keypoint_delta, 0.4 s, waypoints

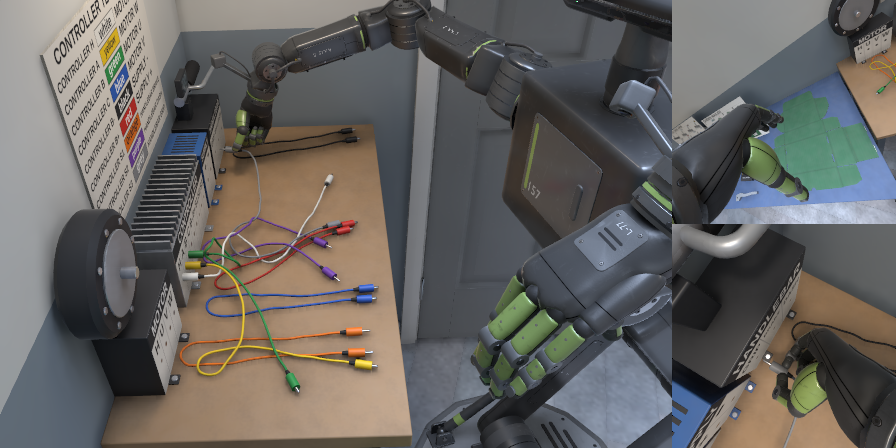R -238 724 1157, -32 76 -56, -14 55 83, 2, tips 19 35 107, 18 58 108, 7 45 62, -10 43 55, -23 43 51. L 168 402 336, 0 100 0, 96 0 26, 96, tips 15 12 123, 21 -106 124, 4 -106 125, -13 -107 122, -28 -104 102. Base. Camera 1634, -1 63 78, 100 2 0

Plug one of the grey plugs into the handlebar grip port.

R493500499498503504500498497t501509495i502490494m500499501r499500500l500500500 L499500499t500500500 B500500500
